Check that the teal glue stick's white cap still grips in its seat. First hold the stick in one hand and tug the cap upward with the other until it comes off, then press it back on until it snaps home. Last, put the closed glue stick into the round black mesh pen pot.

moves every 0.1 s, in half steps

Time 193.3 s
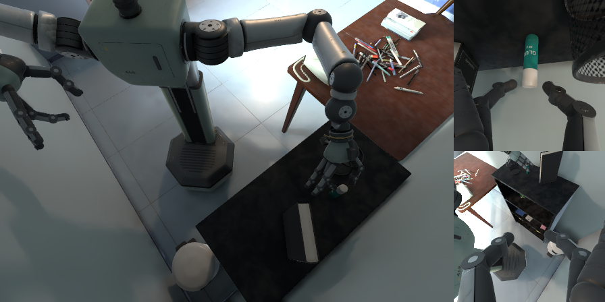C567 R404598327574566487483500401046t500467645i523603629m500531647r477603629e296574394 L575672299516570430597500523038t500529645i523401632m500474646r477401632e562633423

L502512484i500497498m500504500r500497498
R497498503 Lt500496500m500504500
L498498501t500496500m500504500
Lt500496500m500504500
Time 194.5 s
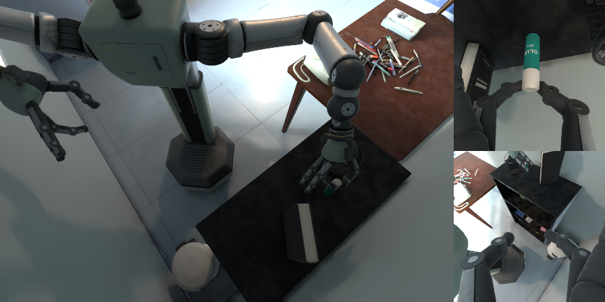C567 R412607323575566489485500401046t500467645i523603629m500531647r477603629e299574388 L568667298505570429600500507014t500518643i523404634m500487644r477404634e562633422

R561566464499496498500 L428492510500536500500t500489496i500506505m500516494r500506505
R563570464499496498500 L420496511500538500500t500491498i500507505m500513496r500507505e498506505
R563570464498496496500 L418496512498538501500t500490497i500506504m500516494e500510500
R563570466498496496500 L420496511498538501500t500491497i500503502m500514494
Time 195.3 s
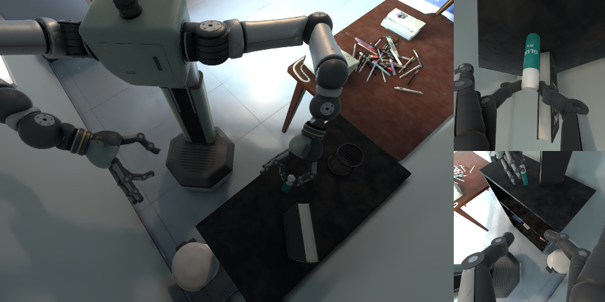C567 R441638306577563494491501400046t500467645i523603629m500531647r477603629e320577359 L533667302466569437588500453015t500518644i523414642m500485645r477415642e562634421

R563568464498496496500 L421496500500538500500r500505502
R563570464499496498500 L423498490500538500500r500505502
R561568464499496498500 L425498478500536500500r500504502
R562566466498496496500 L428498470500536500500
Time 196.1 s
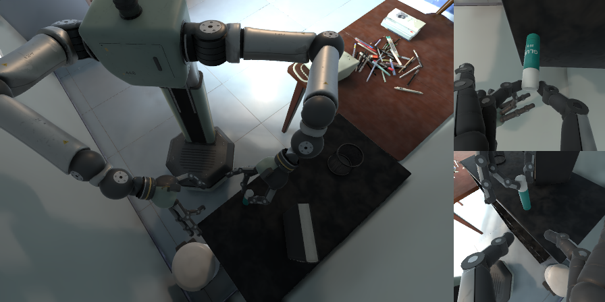C567 R470669290579561499498501400046t500467645i523603629m500531647r477603629e350597336 L501667291437569464549500413015t500518644i523414642m500485645r477422645e563628393

R550554474 L439496470500530500500
R534536483 L454496481500522500500
R520520491497500499500 L469496490500512500500
R506506499 L487496499500506500500
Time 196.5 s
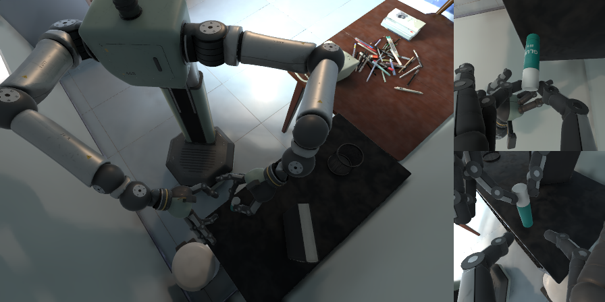C567 R477677286580560500500500400046t500467645i523603629m500531647r477603629e360606333 L492667286433570474537501407015t500518644i523414642m500485645r477422645e560626379

R500500504
R497498503500500500500
hold
hold
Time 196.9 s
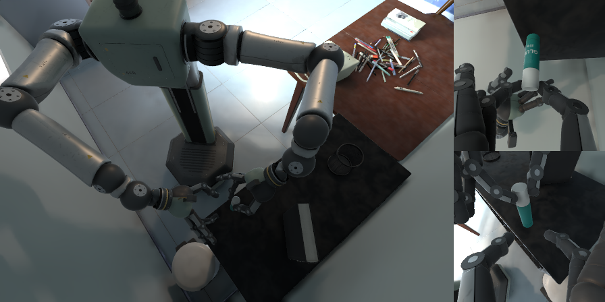C567 R477677286580560499499500400046t500467645i523603629m500531647r477603629e360606333 L492667287433569474536500407015t500518644i523414642m500485645r477422645e560626379

hold
hold
hold
R508500508 L496496502501500497500
R519504509t500502500m500498500 L494496501502500495500
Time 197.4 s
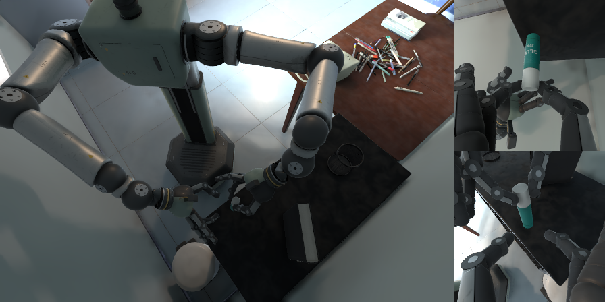C567 R479677286580560500500500400046t500467645i523603629m500531647r477603629e361606333 L492667286434570475536501407015t500518644i523414642m500485645r477422645e559626378

R527506508t500501500m500499500 L493498499504500489500
R530506509t500507499i500498502m500489498r500498502 L493498499506500489500
R528506505t500502500i500499500m500499500r500499500 L491496500505500491500e487484475
R527506506t500504499m500496499 L494496501503500492500
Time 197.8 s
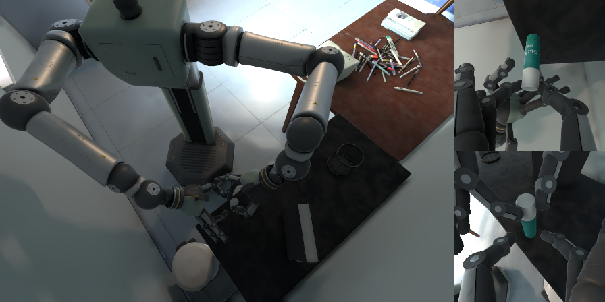C567 R485679287580560500500500400038t500471645i523601630m500526646r477601630e367608332 L491667285439576477536501407015t500518644i523414642m500485645r477422645e558624374

R524506505t500501500i500501499m500502501r500501499
R524506505m500499500
R521504504t500504501m500496501 L497498503
R517504504t500504500 L497498503
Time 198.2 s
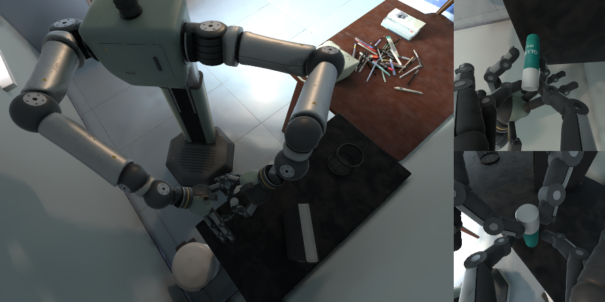C567 R491681287580560500500500400034t500473645i523603629m500524647r477603629e372611332 L491667286440577478536501407015t500518644i523414642m500485645r477422645e557623373

R507502501t500505500m500496500
Rt500505500m500495500
Rt500505500m500495500
R497496503t500505500m500495500
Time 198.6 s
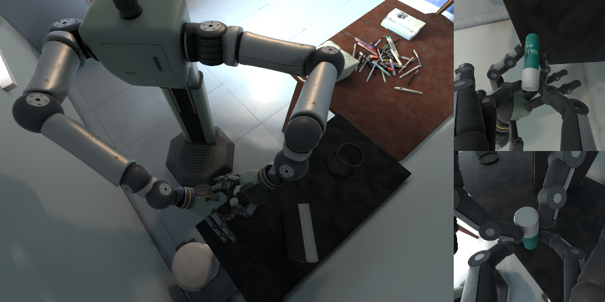C567 R492681287580560500499500400024t500478645i523603629m500519647r477603629e373611332 L491667286440577478536501407015t500518644i523414642m500485645r477422645e557623373

Rt500505500m500494500
Rt500501500m500498499
R499498503t500509497i500497502m500484494r500497502 L499498503
Rt500518492i500494505m500471485r500494505
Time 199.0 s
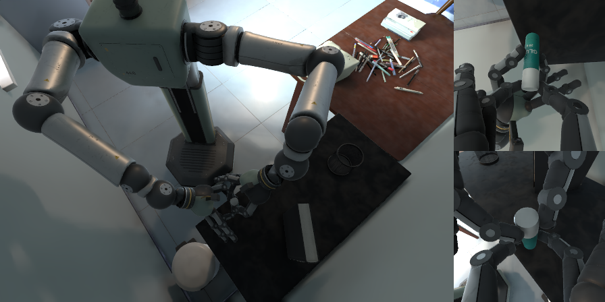C567 R492681287580560499499500400020t500480645i523601630m500517647r477601630e373611332 L491667286440577478536501407015t500518644i523414642m500485645r477422645e557623373

Rt500525488i500494505m500462478r500494505 L499498503
R497496503i500494505r500494505
Rt500525488i500494505r500494505
Ri500493505r500493505
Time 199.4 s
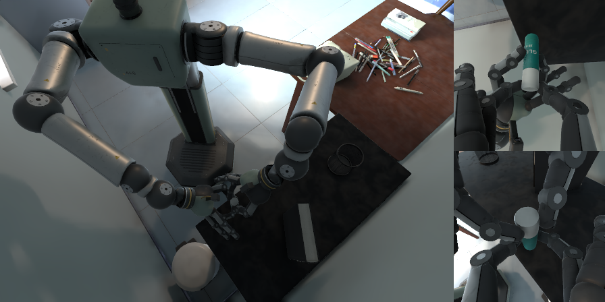C567 R492681287580560500499500400018t500481644i523594636m500517646r477594636e373611332 L491667286440577478536501407015t500518644i523414642m500485645r477422645e557623373

Ri500493504r500493504 Lt500495499m500507498
Ri500493504r500493504 Lt500499500m500501500
Ri500493504r500493504 Lt500501500m500499500
Ri500493504r500493504
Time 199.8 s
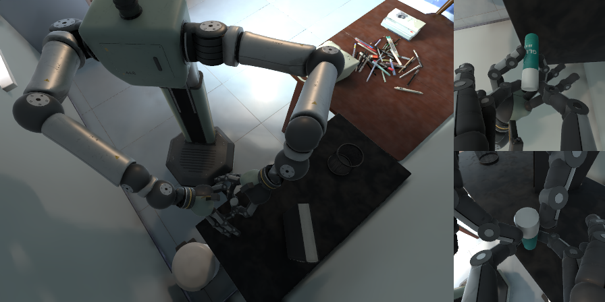C567 R492681287580560500500500400018t500481644i523586641m500517646r477586641e373611332 L491667286440577478536501407019t500520644i523414642m500483646r477422645e557623373

Ri500493504r500493504 Lt500501500
Ri500493503r500493503 Lt500501500m500499500
Lt500505500i500499499m500495500r500498499
Lt500507500i500491494m500492500r500487493
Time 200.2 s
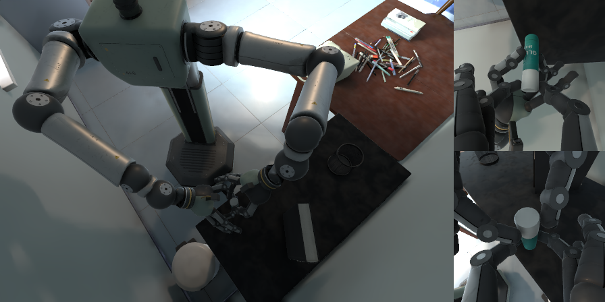C567 R492681287580560499499500400018t500481644i523578645m500517646r477578645e373611332 L491667286440577478536501407024t500522644i523414642m500481646r477421645e557623373

Lt500506500r500486492
Lt500502501i500490493m500496501r500484490
Li500494495r500487491
L499498503i500495496r500490493
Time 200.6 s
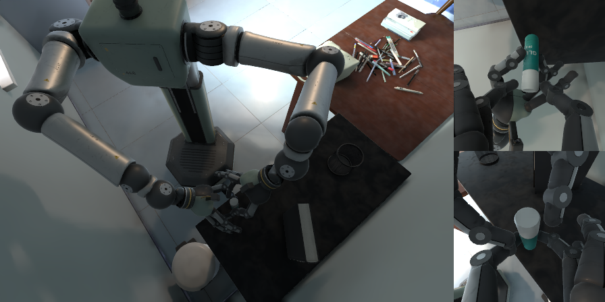C567 R492681287580560499499500400018t500481644i523577645m500517646r477577645e373611332 L491667286440577478536501407033t500526645i523404635m500475647r477403634e557623373

L502498504498500505500i500496497r500493494
L507498506494502511500i500493494
L510498507492502512500t500496500i500495495m500504500
L507498506t500494500m500505500
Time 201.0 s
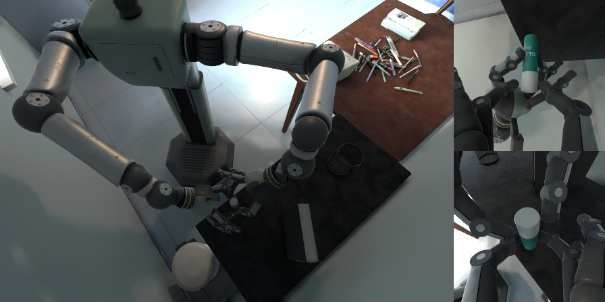C567 R492681287580560499499500400018t500481644i523577645m500517646r477577645e373611332 L493667286434571475535500406029t500524645i523399630m500477647r477402633e559625377

L502498504497500503500t500494500m500505500
L497498503t500494500i500499499m500505500
Lt500497500m500501500
Lt500490496i500502502m500515494r500497497
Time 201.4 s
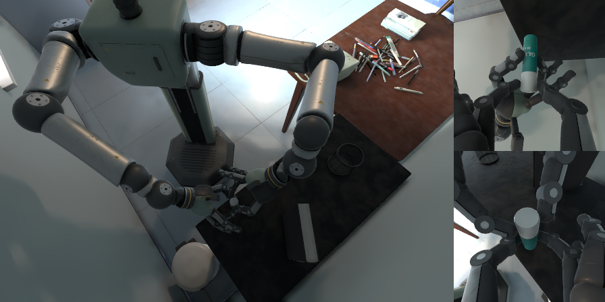C567 R492681287580560500500500400018t500481644i523577645m500517646r477577645e373611332 L493667286434571475535500406023t500520646i523397629m500479647r477402633e559625378

Lt500481491i500505504m500529486r500499500
L497494503t500474487i500506505m500538479r500503502
L497486503i500506505r500505504
L497478503t500478490i500506505m500534483r500506505
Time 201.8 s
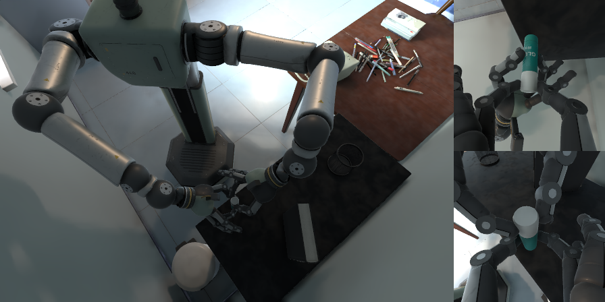C567 R492680287580560499500499400018t500481644i523577645m500517646r477577645e373611332 L493666286434571475535500406018t500518644i523404634m500482646r477405636e559625378

L498472501t500475488i500507505m500536480r500507505
L498470501i500507504r500505503
L499476503t500481491i500507504m500529486r500504502
L497478503t500487495i500507504m500521492r500505503
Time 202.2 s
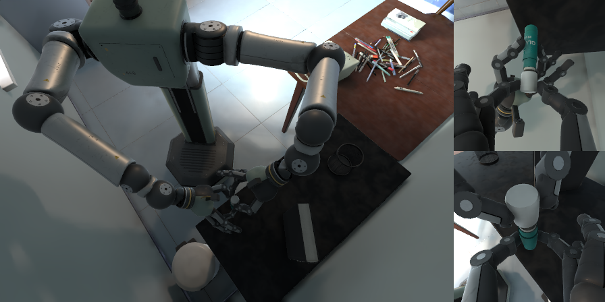C567 R492681287580560499499500400018t500481644i523577645m500517646r477577645e373611332 L493661286434571475535500406018t500518644i523412639m500482646r477412640e559624377

L497478503t500489496i500507504m500517494r500507504
L497484503i500507504
Lt500489496i500506503m500518493
Li500506503
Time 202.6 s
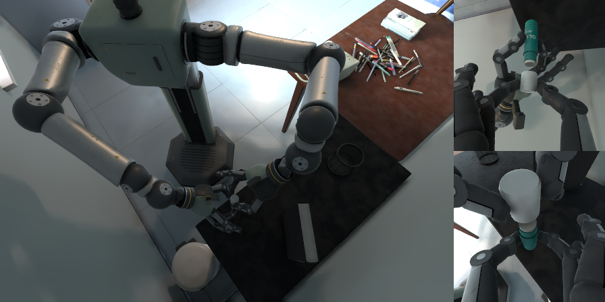C567 R492681287580560500499500400018t500481644i523577645m500517646r477577645e373611332 L493658286434571475535500406019t500518644i523420644m500481646r477418644e559623376

hold
hold
R497504503 L496514502
R497512503 L494530501
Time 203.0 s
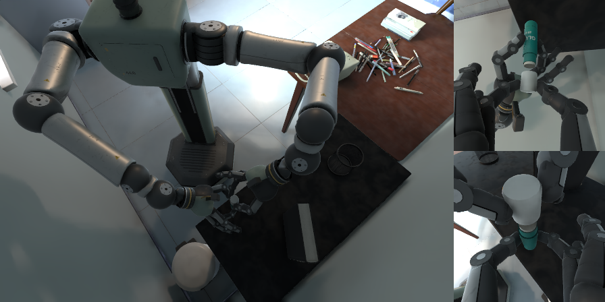C567 R492682287580560499500500400018t500481644i523577645m500517646r477577645e373611332 L493661286434571475535500406019t500518644i523423645m500481646r477418644e559623376

R499522503 L495544502
R498526501 L495548502
R499520503 L497546503
R497514503 L497538503
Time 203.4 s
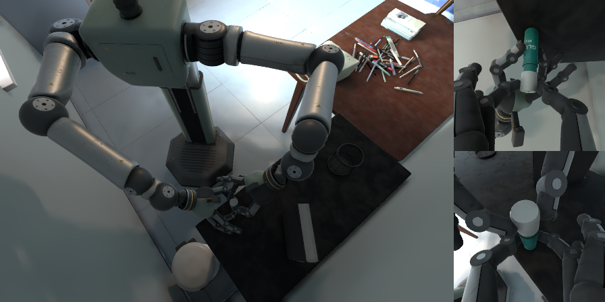C567 R492687287580560499499500400018t500481644i523577645m500517646r477577645e374615332 L492671286434571475535500406019t500518644i523423645m500481646r477418644e559626378

L497524503
R497500503 L497512503
L497508503
L497508503
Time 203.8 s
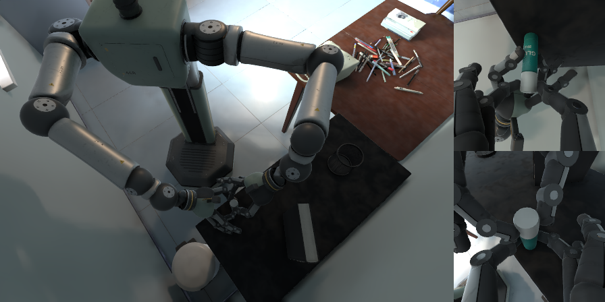C567 R492688287580560499499500400018t500481644i523577645m500517646r477577645e374615332 L492674286434570475535500406019t500518644i523423645m500481646r477418644e559627378

L500510504t500487495m500522491
L499514503t500484493m500526488
L499518503t500482492m500529486
L497518503t500480491m500532484
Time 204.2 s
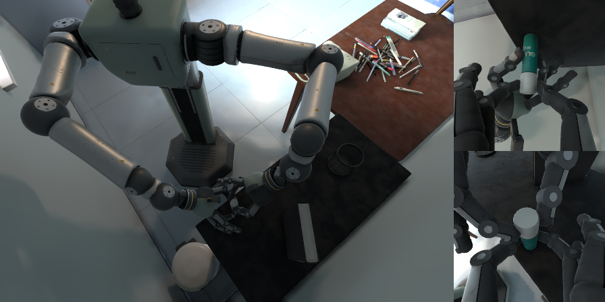C567 R492688287580560499499500400018t500481644i523577645m500517646r477577645e375616332 L492675286433570474535499406018t500517644i523423645m500482646r477418644e560627378

L500518504t500478490m500536481r500501500
Lt500477489m500537480
Lr500501500
Lr500502501
L499514503
L499510503
L499504503
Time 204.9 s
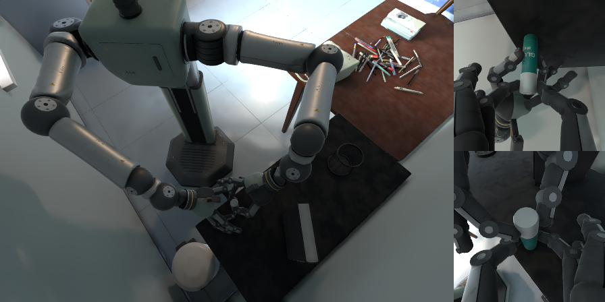C567 R492688287580560499499500400018t500481644i523577645m500517646r477577645e375616332 L492675286433570475535500406017t500517643i523423645m500482645r477421645e559627378

L497498503
L497494503
L497494503
R497498503 Lt500479490m500533483r500501500
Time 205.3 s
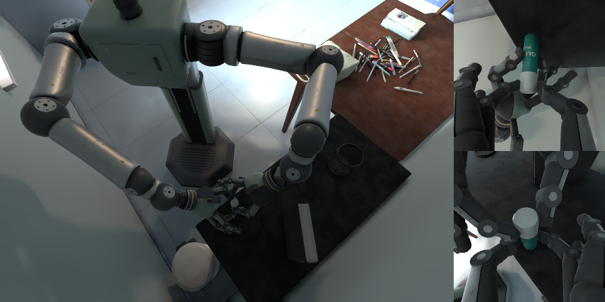C567 R492688287580560499500500400018t500481644i523577645m500517646r477577645e374615332 L492674286434571475535500406017t500517644i523423645m500482646r477421645e559627378

Lt500485494i500502501m500525489r500502501
Lt500490497m500517494r500503501
Rt500519492m500471486 Li500501500r500501500
Rt500507498m500489497 Lt500489496i500499500
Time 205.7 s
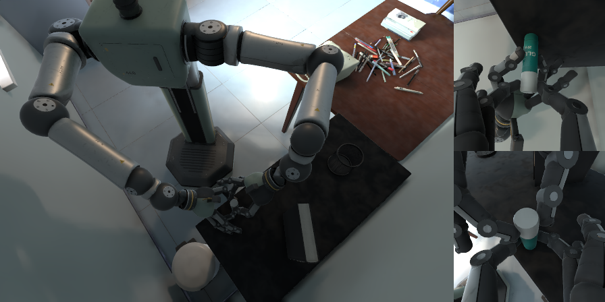C567 R492687287580560499499500400018t500481644i523577645m500517646r477577645e374615332 L492674286434571475535500406019t500518644i523424646m500482646r477424646e559627378

Rt500499500m500500501
Rm500501500
Lr500499500
Rt500500499m500500499 Li500500499
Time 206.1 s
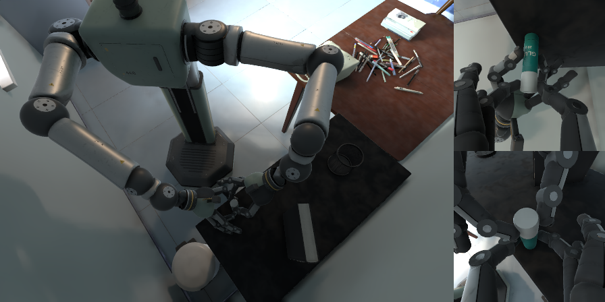C567 R492687287580560499499500400023t500479645i523577645m500519647r477577645e374615332 L492674286434571475535500406019t500518644i523423646m500482646r477423645e559627378

Rt500497499i500502499m500502499r500502499
Rt500492500i500509495m500508500r500509495
Rt500491501i500514493m500509500r500514493
Rt500495501i500518489m500506500r500518489
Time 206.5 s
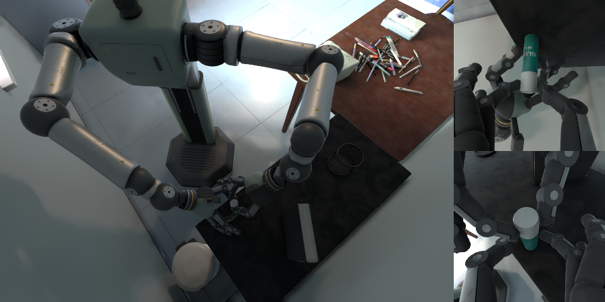C567 R492688287580560499499500400034t500474644i523585641m500525646r477585641e374615332 L492674286434571475535500406019t500518644i523423645m500482646r477423645e559627378

R495496504m500502500 L500496504
R488494503t500497500i500510493m500503500r500510493 L504486509
R475488502t500493500i500506495m500506500r500506495 L512474517500496500500
R453478503t500490500i500505496m500510500r500505496 L524456531500488500500
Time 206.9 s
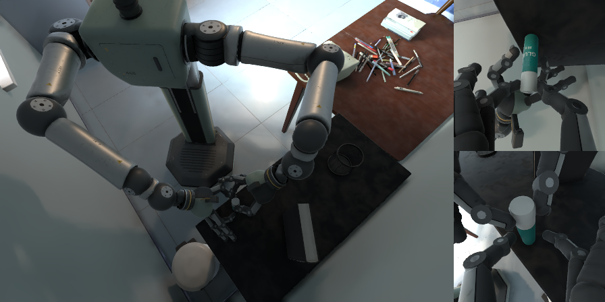C567 R490687287580560499499500400042t500469645i523600632m500529646r477600632e372614332 L494671287434570474536500407019t500518644i523423645m500482646r477423645e560627380

R436470504t500488500m500511500 L536442547500482500500
R427464504t500489500m500511500 L547440562500474500500
R430466505 L551448571500466500500
R450476505 L551458571500464500500e510522592
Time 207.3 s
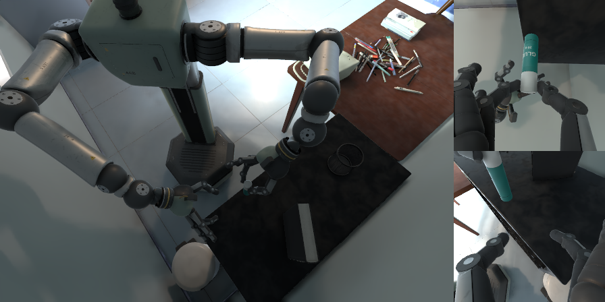C567 R475680287580560499499500400066t500458645i523602629m500541646r477602629e358607332 L504660299440570461554500416019t500518644i523423645m500482646r477423645e564628399

R470486502 L552464569500464500500e502530584
R485494500 L558466562500464500500e499526577
L561470559502464499500t500487495m500519493e493508578
L566472552502464499500t500484494m500523491e489488579
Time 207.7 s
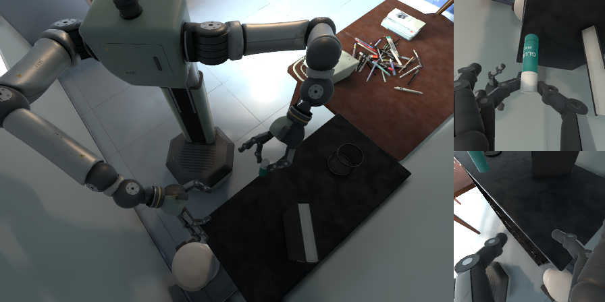C567 R471678287580560499499500400069t500456645i523602629m500543646r477602629e355605333 L518653313454571446576500435019t500518644i523423645m500482646r477423645e563633418

L570474546500464500500t500487495i500500501m500519493e486476583
L578476538500462500500t500488496m500517494e482468578
L585478530500462500500e477460567
L593482523500464500500e482468554
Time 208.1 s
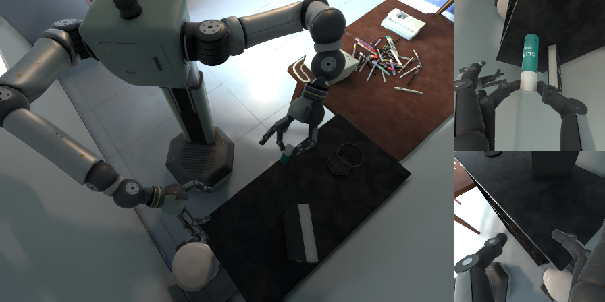C567 R471678288580560500500500400069t500456645i523602629m500543646r477602629e355605333 L535648320470571436591500458019t500518644i523422645m500481646r477423645e559627435

L599486517500464500500m500518493
L604488513500462500500
L603490510499462498500t500487495i500500499m500520492
L603490510501464497500
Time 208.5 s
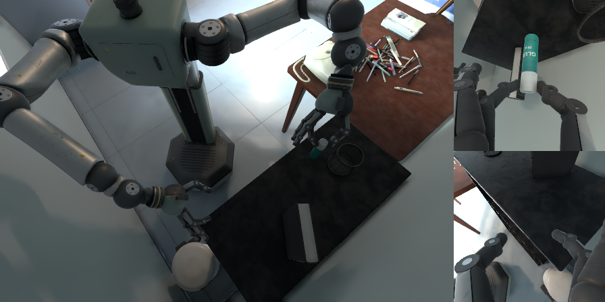C567 R471678287580560500500500400069t500456645i523602629m500543646r477602629e355605333 L559645322489571430599501485019t500518644i523423646m500481646r477423645e556623441

L602488508500464500500t500485494m500523490e496472502
L595490506500466500500t500482492m500527487e496468502
L586490508499468498500t500480491m500530485e500480491
L562492506499476498500t500478489m500533483e503490488
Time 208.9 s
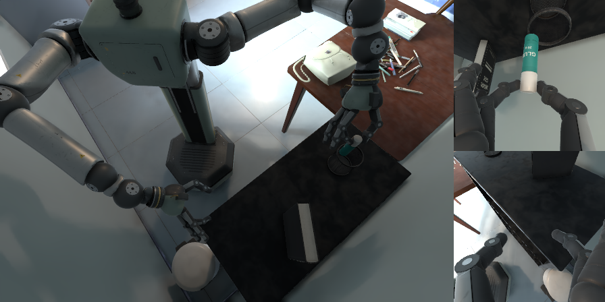C567 R471678287580560499499500400069t500456645i523602629m500543646r477602629e355605333 L581644324507571430599501510018t500517644i523423645m500482646r477423646e555618441

L537494504499486498500t500479490m500532484
L516496502499494498500t500482492i500500501m500528487
Lt500488495i500502501m500520492r500502501
Lt500490496i500501501m500517493r500501500
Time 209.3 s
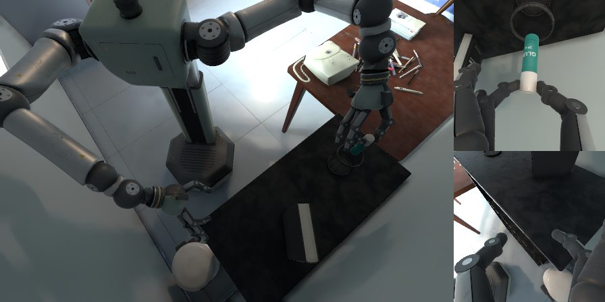C567 R471678287580560499499500400069t500456645i523602629m500543646r477602629e355605333 L586643323512571430599500517018t500517644i523423645m500481646r477423646e556617441

hold
Li500499500r500499499
L497498503
L497504503
L496514502
L495528502
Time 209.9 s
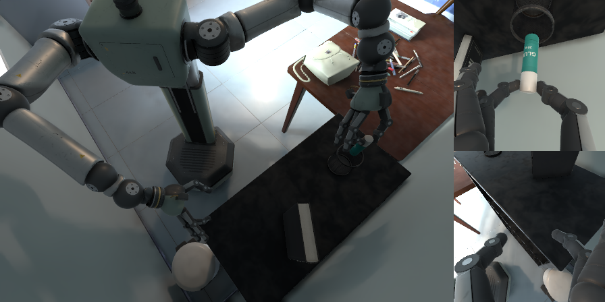C567 R471678287580560499499500400069t500456645i523602629m500543646r477602629e355605333 L586645323512571430599500517019t500517644i523423646m500481646r477423645e556618441

L495544502
L496556502
L499560503
L497560503
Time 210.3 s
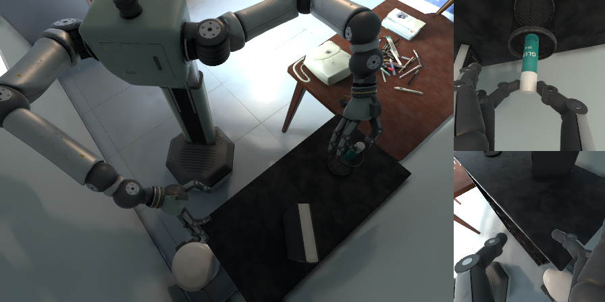C567 R471678287580560499499500400069t500456645i523602629m500543646r477602629e355605333 L586657323512571430599500517019t500517644i523423646m500481646r477423645e555621444

L497558503
L496548502e501518502
L497536503
L497526503
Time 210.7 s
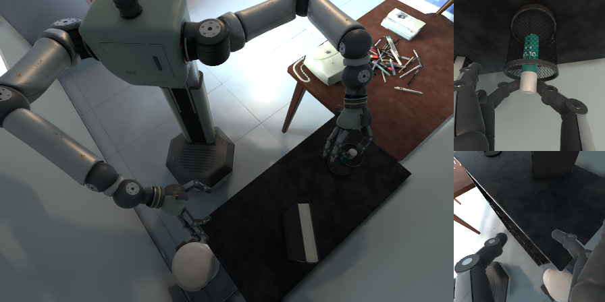C567 R471678287580560499499500400069t500456645i523602629m500543646r477602629e355605333 L586668323512571430599500517019t500517644i523423646m500481646r477423645e554624445

L497520503
L497512503
L499502503
hold
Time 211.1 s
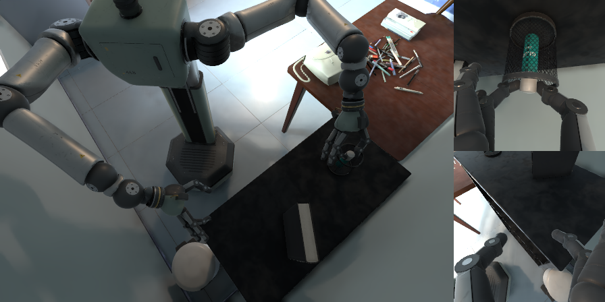C567 R471678288580560499499500400069t500456645i523602629m500543646r477602629e355605333 L586671323512570430599500517019t500517644i523423646m500481646r477423645e554625446

Lt500487495m500522491
Lt500484494m500526489
Lt500492497m500513495
Lt500501500m500499500
hold
Lt500501500
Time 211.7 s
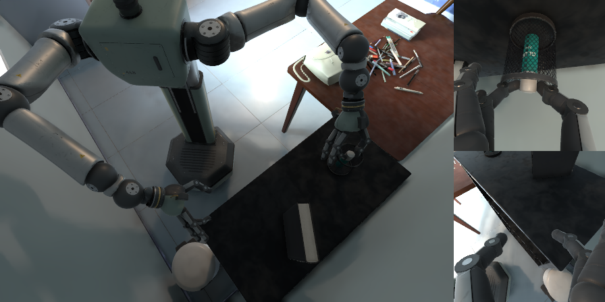C567 R471678287580560499499500400069t500456645i523602629m500543646r477602629e355605333 L586671323512571430599500517022t500519644i523423646m500479646r477423645e554625446

Lm500499500
Lt500502500i500498499r500498499
Lt500504500m500496500
Lt500505500m500496500
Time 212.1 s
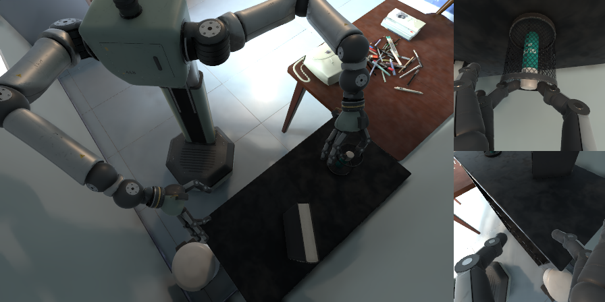C567 R471678287580560499499500400069t500456645i523602629m500543646r477602629e355605333 L586671323512571430599500517025t500521644i523421645m500479646r477422644e554624446

Lm500495500
Lt500504500m500495500
Lm500494501
Lm500494501
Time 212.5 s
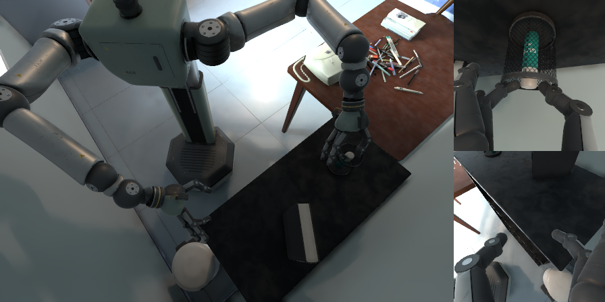C567 R471678287580560499499500400069t500456645i523602629m500543646r477602629e355605333 L586671323512571430599500517028t500523644i523421645m500478645r477421644e554624446

L496492502m500494501
L497480503m500494501
L496462506t500506501i500489494m500491501r500490495
L497442512t500508501i500485491m500493501r500484491
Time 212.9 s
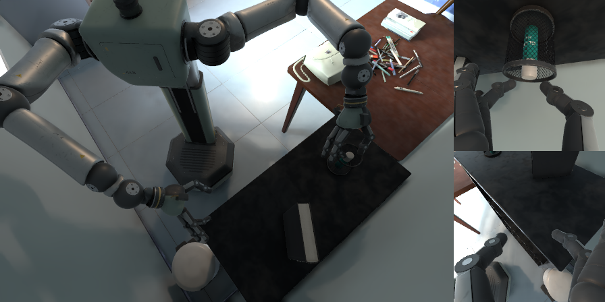C567 R471678287580560500499500400069t500456645i523602629m500543646r477602629e355605333 L586666324512571430599500517039t500527644i523416642m500470647r477416642e554623446

L494428522t500511501i500482488m500492500e497488503
L493422534t500509500i500487491m500495500r500488492e493486510
L492430532i500491493r500491493e493484510
L493452525i500495496m500499500r500492494e495486504
